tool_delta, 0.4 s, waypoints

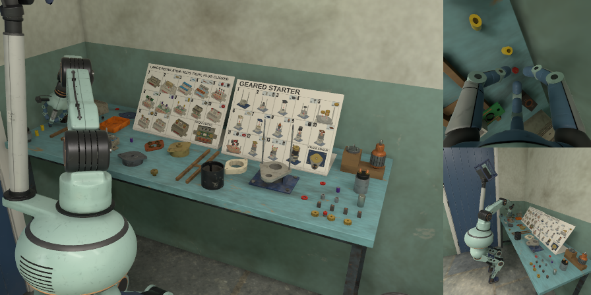R -741 748 1781, -47 87 15, -14 -24 96, 25, tips 0 -21 147, 17 10 147, -18 10 147. Base. Camera 783, 1 44 90, 100 -1 0

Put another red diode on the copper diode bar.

R505502521499500500499t500500500i500499500m501500499 B500500500
